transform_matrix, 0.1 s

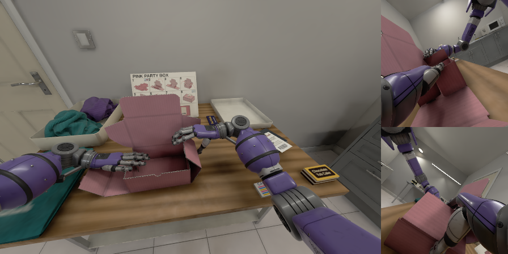R 544 -43 104, -2 69 -72, -3 72 69, 96, tips 16 -11 123, 21 106 124, 4 106 126, -13 107 121. L 513 191 12, -14 -49 -86, -10 87 -48, 27, tips 51 -105 74, 26 -141 101, 5 -153 102, -18 -143 99. Base. Camera 190 -12 463, 80 -11 -59, -13 -99 0
right matrix: -0.999 -0.028 -0.016 0.544 -0.032 0.723 0.690 -0.043 -0.008 0.690 -0.723 0.104; gripper: 0.096; thumb: 0.016 -0.011 0.123; index: 0.021 0.106 0.124; middle: 0.004 0.106 0.126; ring: -0.013 0.107 0.121
left matrix: -0.985 -0.101 -0.137 0.513 -0.021 0.871 -0.491 0.191 0.169 -0.481 -0.861 0.012; gripper: 0.027; thumb: 0.051 -0.105 0.074; index: 0.026 -0.141 0.101; middle: 0.005 -0.153 0.102; ring: -0.018 -0.143 0.099
base: 0.000 0.000 0.000

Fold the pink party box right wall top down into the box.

right matrix: -1.000 -0.023 -0.022 0.545 -0.031 0.669 0.743 -0.041 -0.002 0.743 -0.669 0.110; thumb: 0.017 -0.006 0.123; index: 0.021 0.107 0.124; middle: 0.004 0.107 0.126
left matrix: -0.981 -0.114 -0.158 0.510 -0.027 0.884 -0.466 0.192 0.193 -0.453 -0.870 -0.003; gripper: 0.028; thumb: 0.051 -0.104 0.077; index: 0.027 -0.143 0.097; middle: 0.004 -0.153 0.102; ring: -0.020 -0.138 0.104
